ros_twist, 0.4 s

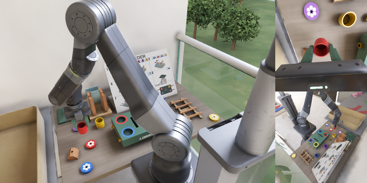R 423 269 100, 0 1 -100, -1 -100 -1, 43. Base. Camera -294 258 738, 76 -31 -57, -41 -91 -6

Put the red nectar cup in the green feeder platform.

twist: {linear: {x: -0.027, y: -0.203, z: 0.084}, angular: {x: 0.00, y: 0.00, z: 0.00}}
gripper: {position: 0.033}
cmd_vel: {linear: {x: 0.000, y: 0.000}, angular: {z: 0.000}}
